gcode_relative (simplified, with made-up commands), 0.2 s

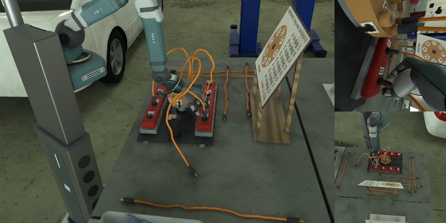R 326 -450 947, -19 -68 -71, 98 -21 -6, 16, tips 15 25 125, 15 69 126, 6 43 73. Base. Camera -545 -1086 1660, 60 58 -55, 66 -75 -7

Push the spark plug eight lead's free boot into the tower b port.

G91 G1 X-2.4 Y20.2 Z16.6 A1.8 B1.7 C1.4 S16.5
M100 (middle) 0.2 0.9 1.4
